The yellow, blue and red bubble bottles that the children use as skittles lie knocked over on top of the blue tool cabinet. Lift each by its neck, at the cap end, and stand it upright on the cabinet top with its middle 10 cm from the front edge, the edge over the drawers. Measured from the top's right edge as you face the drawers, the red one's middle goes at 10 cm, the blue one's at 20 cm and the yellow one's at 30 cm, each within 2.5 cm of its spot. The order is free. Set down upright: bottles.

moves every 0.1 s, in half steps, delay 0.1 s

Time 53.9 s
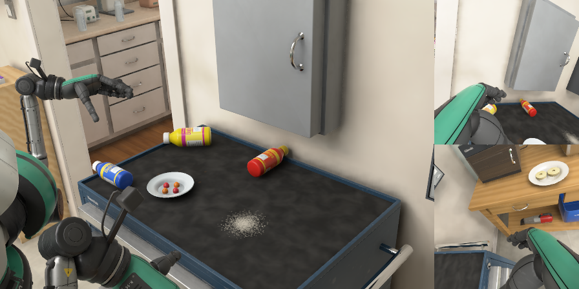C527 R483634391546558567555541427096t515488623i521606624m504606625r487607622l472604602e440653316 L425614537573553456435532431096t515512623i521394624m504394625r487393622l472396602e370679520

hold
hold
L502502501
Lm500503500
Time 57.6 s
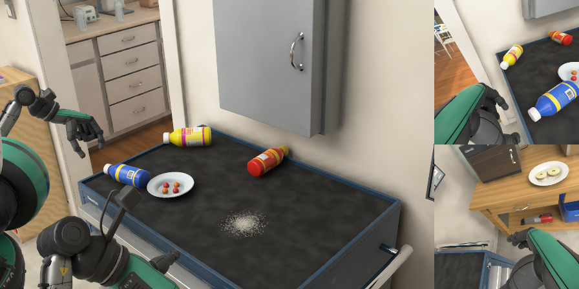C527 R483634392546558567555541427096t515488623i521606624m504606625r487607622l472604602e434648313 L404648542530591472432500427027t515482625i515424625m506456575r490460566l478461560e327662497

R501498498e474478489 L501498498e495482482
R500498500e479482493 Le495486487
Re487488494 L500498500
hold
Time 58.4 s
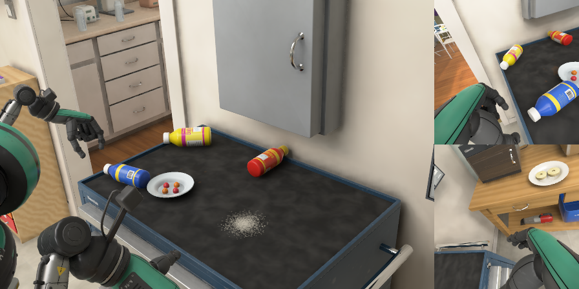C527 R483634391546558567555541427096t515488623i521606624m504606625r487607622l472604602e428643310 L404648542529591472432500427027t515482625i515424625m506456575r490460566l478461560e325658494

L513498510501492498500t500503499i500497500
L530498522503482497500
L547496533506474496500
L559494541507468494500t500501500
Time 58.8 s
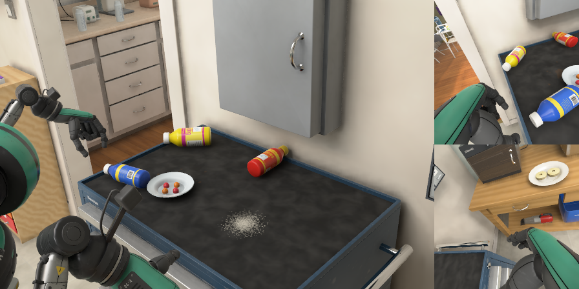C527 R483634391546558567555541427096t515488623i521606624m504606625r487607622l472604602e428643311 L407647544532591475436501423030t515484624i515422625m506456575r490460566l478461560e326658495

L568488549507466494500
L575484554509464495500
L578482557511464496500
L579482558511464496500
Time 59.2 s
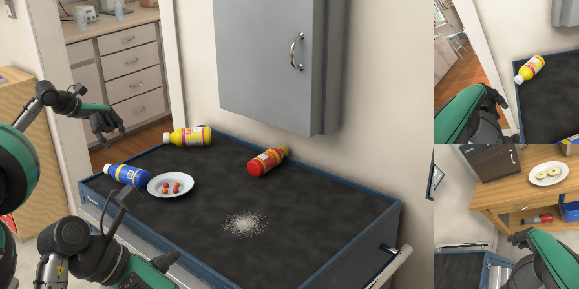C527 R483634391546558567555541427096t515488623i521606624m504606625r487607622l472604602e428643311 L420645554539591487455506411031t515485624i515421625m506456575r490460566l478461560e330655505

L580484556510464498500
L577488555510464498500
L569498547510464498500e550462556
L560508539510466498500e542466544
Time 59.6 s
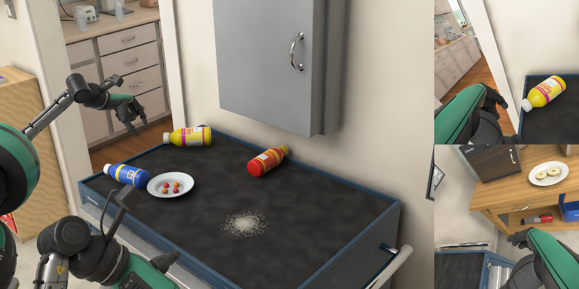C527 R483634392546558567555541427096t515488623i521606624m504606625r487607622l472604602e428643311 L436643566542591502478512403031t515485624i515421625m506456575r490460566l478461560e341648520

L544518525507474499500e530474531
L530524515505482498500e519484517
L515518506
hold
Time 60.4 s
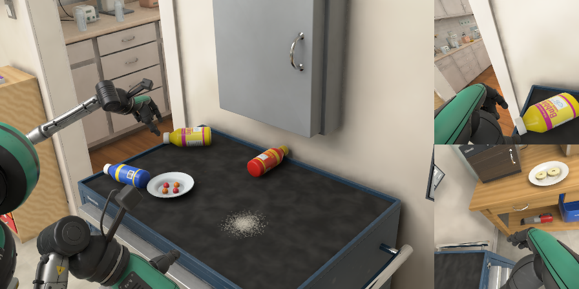C527 R483634392546558567555541427096t515488623i521606624m504606625r487607622l472604602e428643310 L446647572542590515498518402031t515485624i515421625m506456575r490460566l478461560e348642527

L526552505
L519540506
L509524504
hold
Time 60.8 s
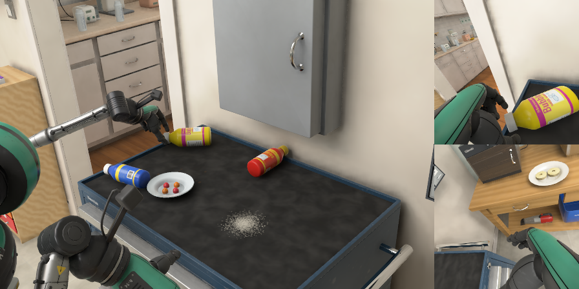C527 R483634392546558567555541427096t515488623i521606624m504606625r487607622l472604602e428643310 L451655573540590515499517401031t515485624i515421625m506456575r490460566l478461560e350642528

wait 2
Lt500497500i500502500
Lt500495500i500505500
Lt500495500
Lt500496500i500504500
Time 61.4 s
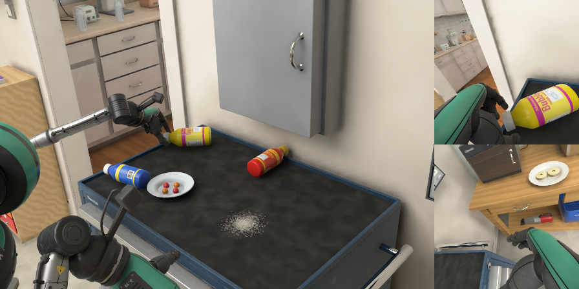C527 R483634392546558567555541427096t515488623i521606624m504606625r487607622l472604602e428643310 L451657574541590515499517402030t515484624i515422625m506456575r490460566l478461560e350642527

Lt500496500i500504500
Li500504500
Lt500496500i500504500
Lt500496500i500504500
Lt500496500i500504500
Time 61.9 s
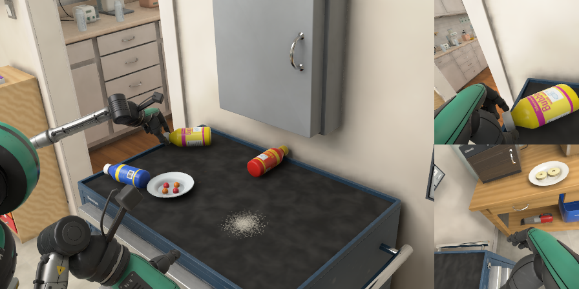C527 R483634392546558567555541427096t515488623i521606624m504606625r487607622l472604602e428643310 L451657574541590515499517402020t515478624i515429625m506457575r490460566l478461560e350642527

Lt500496500i500504500
Lt500494499i500506499m500500499l501500499
Lt501486496i502514496m500500497r500500497l501500497
Lt502479494i503521494
Lt502480494i503520494m500500497r500500497l501500497
Lt502479494i503521494m500500497r500500497l501499497
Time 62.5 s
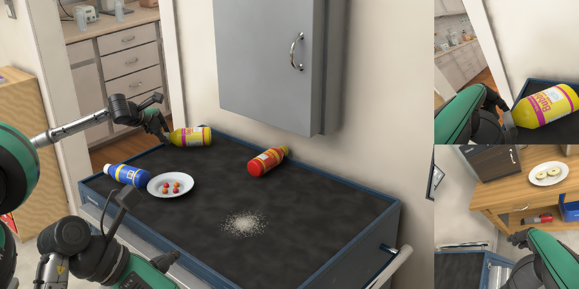C527 R483634392546558567555541427096t515488623i521606624m504606625r487607622l472604602e428643310 L451657574541590515499517402015t515474624i516432625m506456572r490460564l479461557e350642527

Lm500500497
Lm500500497r500500497l500500498
Lm500500497r500499497l500500498
hold
L501498498m500500497r500499498l500499498
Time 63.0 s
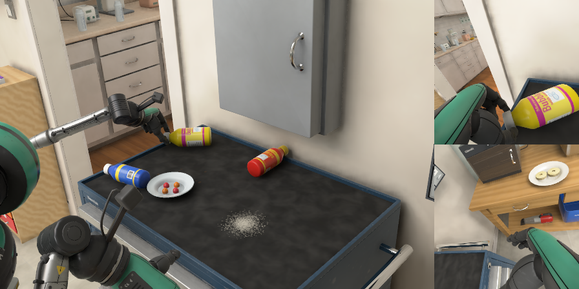C527 R483634392546558567555541427096t515488623i521606624m504606625r487607622l472604602e428643310 L451657574541590516499517402015t515474624i516432625m506456568r490460559l479461554e350642527

hold
Lm500500497r500499498
L500498500
Lm500499498r499499499l500499499
hold
L503490499
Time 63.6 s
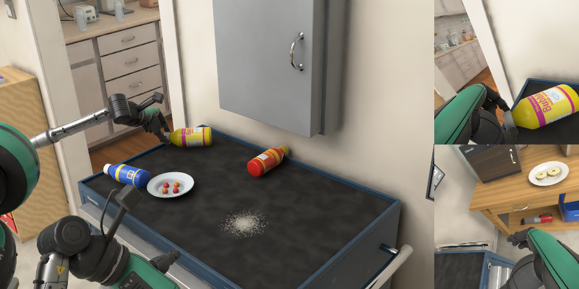C527 R483634392546558567555541427096t515488623i521606624m504606625r487607622l472604602e428643310 L451657574541590515499517402015t515474624i516432625m506456563r490459556l478459552e350642528

L506476501496500500500r500498499e510486511
L513460501490500502500
L519444502487500505500
L527434503485500509500
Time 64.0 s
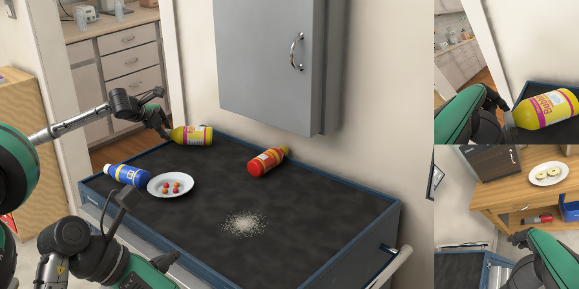C527 R483634392546558567555541427096t515488623i521606624m504606625r487607622l472604602e428643311 L453653574540591513499514401015t515474624i516432625m506455563r490457556l478459551e352640530

L533430503483500510500
L540430502484500511500
L548432501489500510500
L553440499495500511500
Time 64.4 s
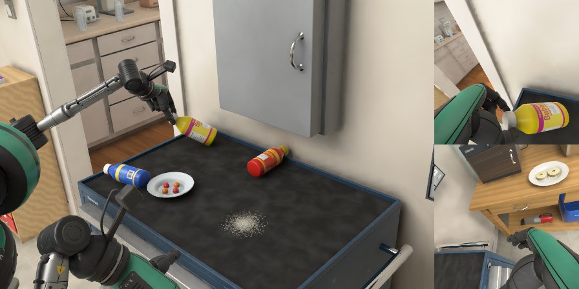C527 R483634392546558567555541427096t515488623i521606624m504606625r487607622l472604602e428643311 L459640574534594502499503400015t515474624i516432625m506455563r490457556l478459551e365631536

L555450500500498511500
L550462500501498509500t504479493
L542472499501500507500
L529484499
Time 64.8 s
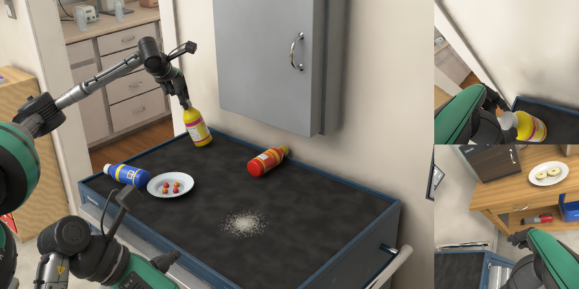C527 R483634392546558567555541427096t515488623i521606624m504606625r487607622l472604602e428643311 L470630574526596500499500400015t515474624i516433625m506455563r490457556l478459551e378618539

L513492499501500503500t501484495i501515494
L502500501i500507498
L500502500500500500500t498512505i498490504m500501512r500503510l501502509
Lt498507504i499493504
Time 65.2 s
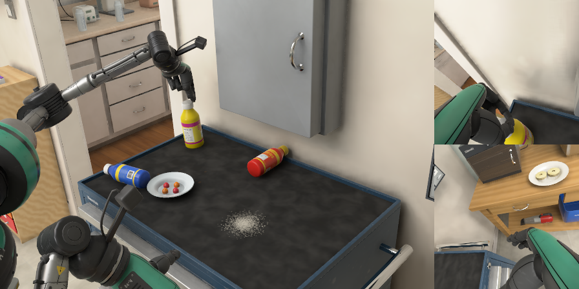C527 R483634391546558567555541427096t515488623i521606624m504606625r487607622l472604602e428643311 L474627573524597500499501400000t517458620i517448621m506455562r490457556l478459551e382613539

L498500499t498504503i499496503
Lt498498501r500500503
Li500504500
L500500500t498498501i500505500
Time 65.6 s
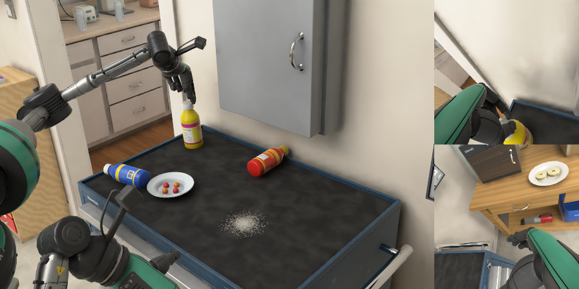C527 R483634391546558567555541427096t515488623i521606624m504606625r487607622l472604602e428643311 L473627573525597500499501400000t517463624i516442625m506456574r490460566l479461560e382614539

Lt499498501i501505500
Lt499498501i501505500
Lt499497500
Lt499496498i501505498
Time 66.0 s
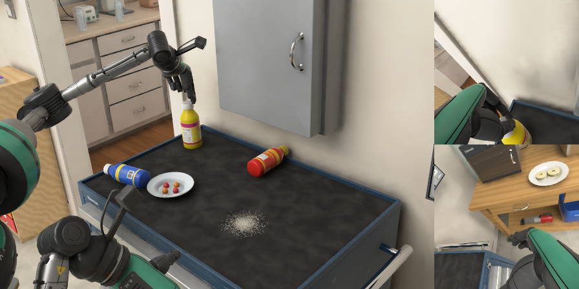C527 R483634391546558567555541427096t515488623i521606624m504606625r487607622l472604602e428643311 L474627573524597500499500400000t516460624i516446626m506456574r490460566l479461560e382614539

L499498502t499500499i500501499
L499494502t499500499
Lt499506500i499493500
Lt499512500i498487500
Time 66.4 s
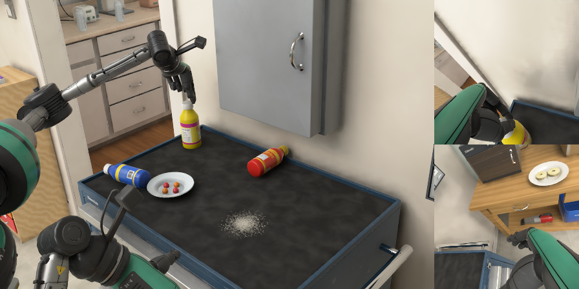C527 R483634392546558567555541427096t515488623i521606624m504606625r487607622l472604602e428643311 L473627574524597500499500400000t516460624i517447625m506456574r490460566l479461560e382613539

Lt499518500i499483500
Lt499522500i499482500
L500498500t500516500i500485500
Lt500508500
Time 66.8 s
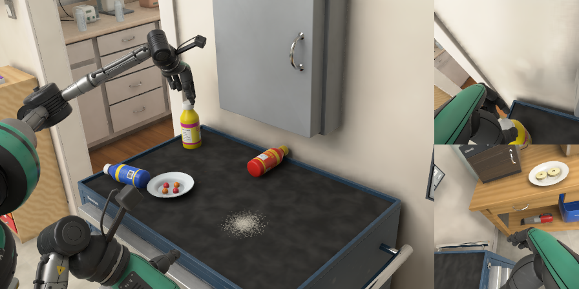C527 R483634392546558567555541427096t515488623i521606624m504606625r487607622l472604602e428643311 L473627574524597500499500400019t515477624i515430625m506456574r490460566l479461560e382613539

Li500496500
hold
hold
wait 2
L492508499501500494500
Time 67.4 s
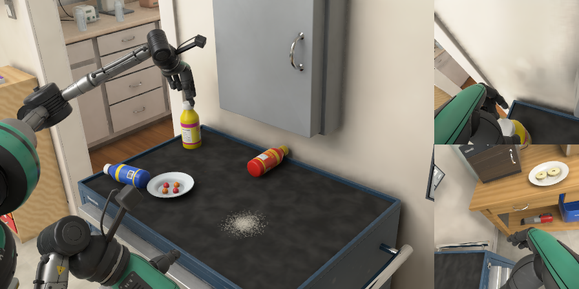C527 R483634392546558567555541427096t515488623i521606624m504606625r487607622l472604602e428643311 L474626574524597500499501400032t515486624i515421625m506456574r490460566l479461560e382613539

L486514498500500489500
L483520499500500485500
L484518497500500485500
L486518498499500487500
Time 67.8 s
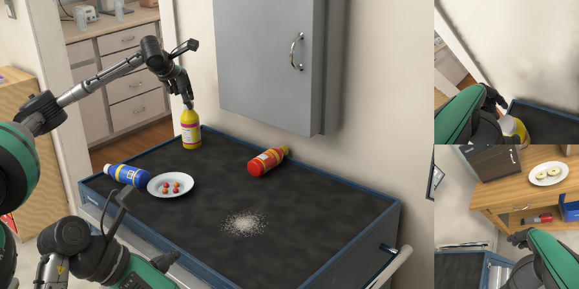C527 R483634392546558567555541427096t515488623i521606624m504606625r487607622l472604602e428643311 L471629573532595501499501400032t515486624i515421625m506456574r490460566l479461560e378618539

L488512497498500488500
L494508498
hold
L500500500
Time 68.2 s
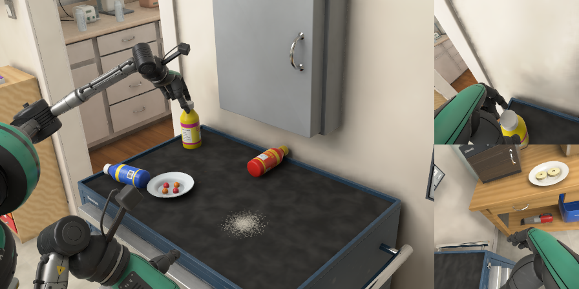C527 R483634392546558567555541427096t515488623i521606624m504606625r487607622l472604602e428643311 L470632573538592500499500400032t515486624i515421625m506456574r490460566l479461560e373624538

Lt500496500i500503500
Lt500494500i500505500
Li500505500
Lt500496500i500505500
Lt500496500i500505500
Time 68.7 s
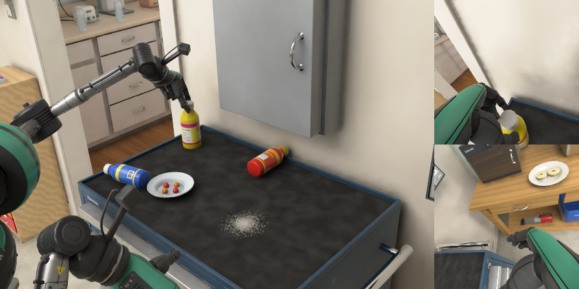C527 R483634392546558567555541427096t515488623i521606624m504606625r487607622l472604602e428643311 L470632573538593500499500400024t515480624i515426625m506456574r490460566l479461560e373624538

Lt500496500i500505500
Lt500496500i500505500
Lt500496500i500505500
Lt500501500i500501500
Lt501493498i501508498m500500499r500500499l500500499
Lt501484496i502516495m500500497r500500497l500500497
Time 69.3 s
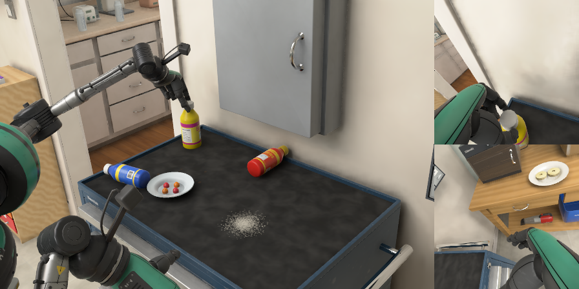C527 R483634392546558567555541427096t515488623i521606624m504606625r487607622l472604602e428643311 L470632573538593500499500400017t515477624i515432626m506456574r490460566l479461560e373624538

Lt502478494i503521493
Lm500500497r500500497l501500497
Lt502479494m500500497r500500497l501499498
Lm500500497l501499498
Li502521493m500500497r500500497l500500498
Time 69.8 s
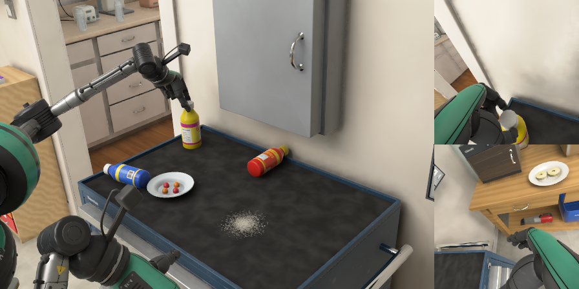C527 R483634392546558567555541427096t515488623i521606624m504606625r487607622l472604602e428643311 L470632573538593500499500400015t515475624i516433625m507456570r490460562l479460556e373624538

hold
L501496498m500500497r500499497l500500498
L505484493500504500500
L513468486500508500500m500500497r500499498l500499498
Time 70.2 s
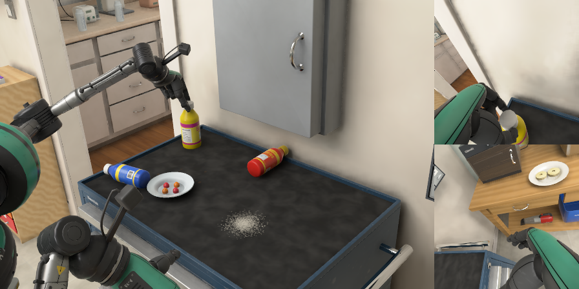C527 R483634392546558567555541427096t515488623i521606624m504606625r487607622l472604602e428643311 L470632573538593500499500400015t515475624i515433625m507456566r490459559l479460553e373624538

L522458468500512500500
L530460445500514500500
L534468425500516500500m500499498r500499499l500499499
L534476410500516500500
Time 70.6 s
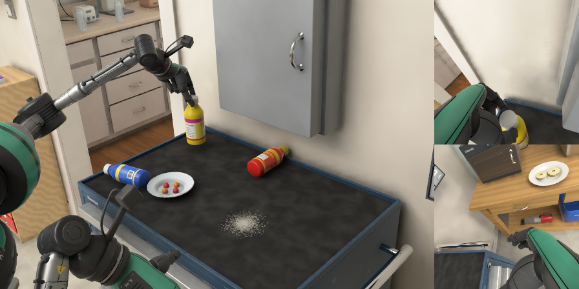C527 R483634392546558567555541427096t515488623i521606624m504606625r487607622l472604602e428643311 L475625565537593497491500400015t515475624i515433625m507456564r490459557l478459552e377620539

L531482402500516500500
L528486399500514500500r499499499
L525490397498514499500
L521492396498514499500
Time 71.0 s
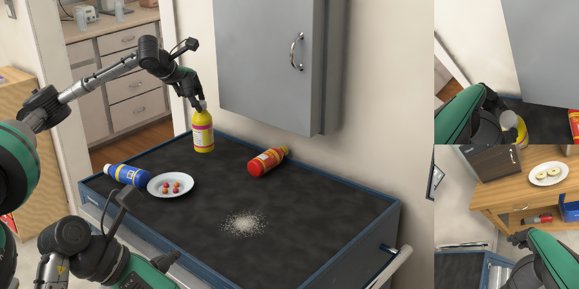C527 R483634392546558567555541427096t515488623i521606624m504606625r487607622l472604602e428643311 L481622548537593494481501402016t515475624i515433625m507455562r490458556l478458551e381615539

L516494396500514500500
L514496397500512500500
L510498395497512501500
L507498394498514499500
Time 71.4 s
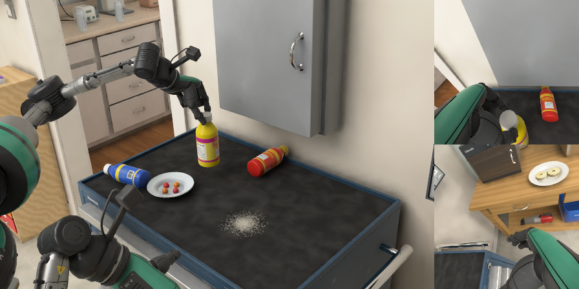C527 R483634392546558567555541427096t515488623i521606624m504606625r487607622l472604602e428643311 L485621526536593490473501404016t515475624i515433625m507455562r490457556l478458551e386608538

L502500394500514500500e534474491
L498502394500514500500e535476489
L493506395497516501500e532472487
L487506399498516499500
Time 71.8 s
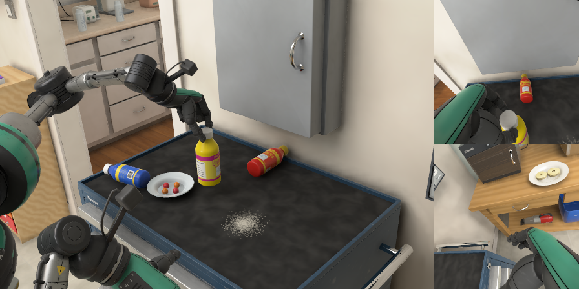C527 R483634392546558567555541427096t515488623i521606624m504606625r487607622l472604602e428643311 L485622504535593487464500407016t515475624i515433625m507455562r490457556l478458551e393602536

L482512405500518500500
L478518414499518502500
L478526436499514502500
L480534456497510501500t501479494
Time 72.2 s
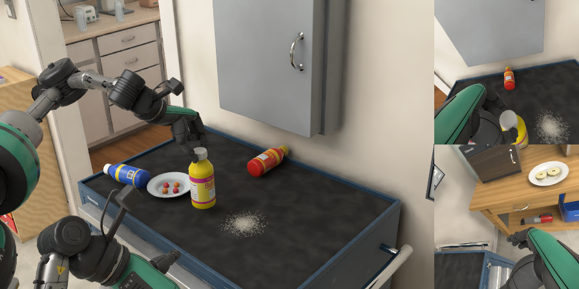C527 R483634391546558567555541427096t515488623i521606624m504606625r487607622l472604602e428643311 L482625482533593482452500412016t515475624i515433625m507455562r490457556l478458551e398596533

L487534479
L492528492
L498514499500500500500
L498504499
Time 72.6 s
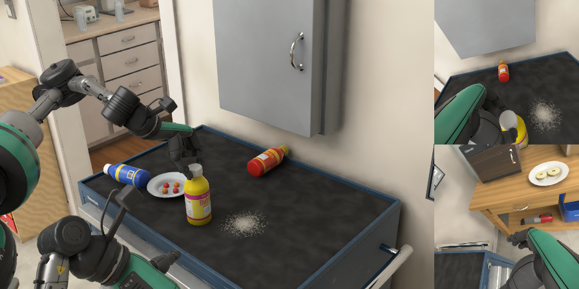C527 R483634392546558567555541427096t515488623i521606624m504606625r487607622l472604602e428643311 L479632478532593480449499414016t514475624i515433625m507455562r490457556l478458551e399597533

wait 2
Lt501484496i503516496
Lt500495499i501505499
L500502500t500501500i500499500
Lt500501500
Lt500502500i500499500
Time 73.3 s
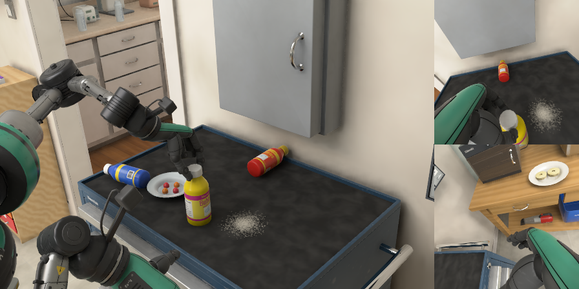C527 R483634391546558567555541427096t515488623i521606624m504606625r487607622l472604602e428643311 L479632478532593480449499414018t515476624i515431625m507455562r490457556l478458551e399597533

Lt500502500i500498500
Lt500505500i500494500m500500502r500501501l500501501
Lt500509500i500490500m500501506r501503503l500500503
Lm500502507r500502506l501502505
Lm500501507l500501503
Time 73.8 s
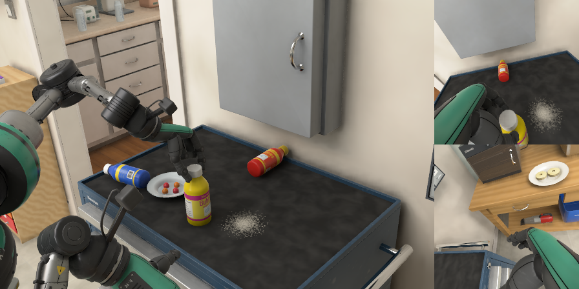C527 R483634392546558567555541427096t515488623i521606624m504606625r487607622l472604602e428643311 L479632478532593480449499414024t514480624i515427625m507455564r490458556l478459552e399597533

Lm500500506r500500503l501502504
Lr500500502
Lr500500502l501501503
Lr500500502
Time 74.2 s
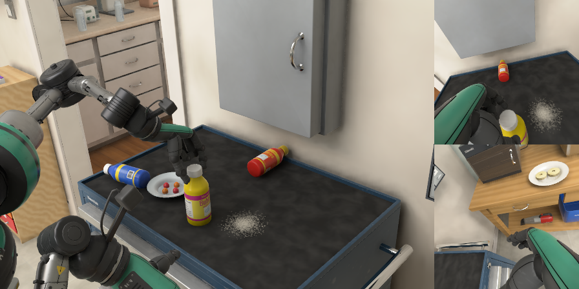C527 R483634392546558567555541427096t515488623i521606624m504606625r487607622l472604602e428643311 L479632478532593480449499414033t514487624i515420625m507457573r490460563l479461558e399597533

Lr500500502
Lr500500502l500500501
hold
L500494500
L499472502
L496448509
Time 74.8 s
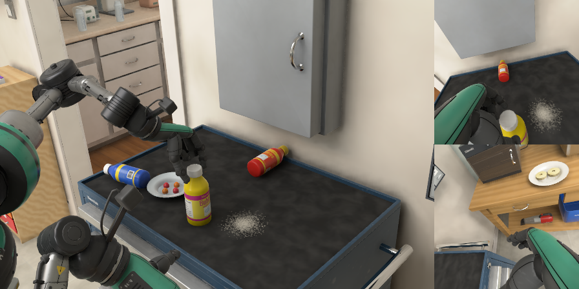C527 R483634392546558567555541427096t515488623i521606624m504606625r487607622l472604602e428643311 L479632478532593480449499414033t514487624i515420625m507456574r490460566l478461560e399597533

L481446540493500495500
L464460574486500492500
L448480595484500491500
L442494599485500494500t500497500i500503500
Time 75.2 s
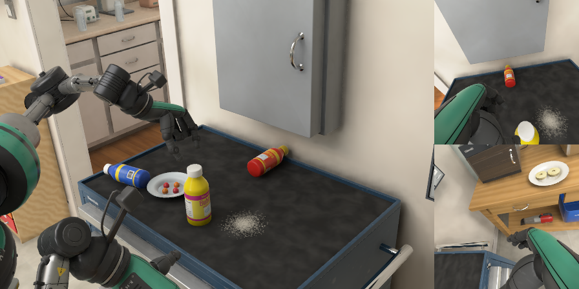C527 R483634391546558567555541427096t515488623i521606624m504606625r487607622l472604602e428643310 L476623485535591476449497414033t514487624i515420625m507456574r490460566l479461560e391602536

L437506595489500495500t501496500e408616502
L435512590491500496500t501490499i501510499m500500499r500499498l500499498e410612487
L432516586492498494500t500499500i500501500m500500501r500500501l501500500e413608474
L429518585492498494500t500501500r500500501
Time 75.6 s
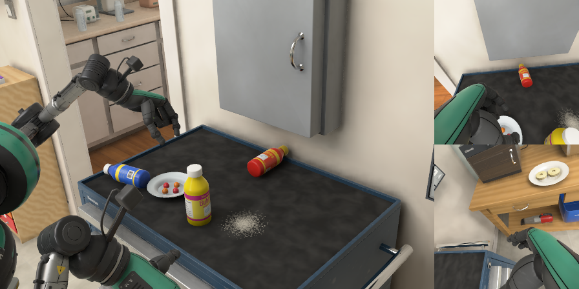C527 R483634392546558567555541427096t515488623i521606624m504606625r487607622l472604602e428643311 L462623507539586467449491415024t515480624i515427625m507456573r490460565l478461559e371626538

L425522583491500496500l500500501
L422524580491500496500
L420528574491500496500
L418530569491498496500
